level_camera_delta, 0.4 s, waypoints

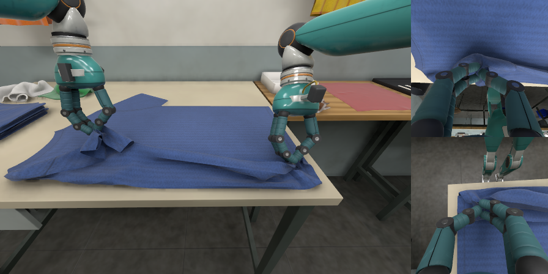R 187 238 262, 0 84 -55, -100 -1 0, 0, tips 0 -4 142, 12 7 144, -12 7 145. L -252 202 321, 1 97 -24, 100 -1 1, 0, tips 0 6 142, 12 -7 144, -12 -6 144. Base. Head 0 35. Camera 1059, 0 58 81, 100 0 0

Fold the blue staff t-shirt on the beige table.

R500506513502500500500t500520488i500482491m500482491 L499519525505500500500t500481489i500516492m500515493 B500500500
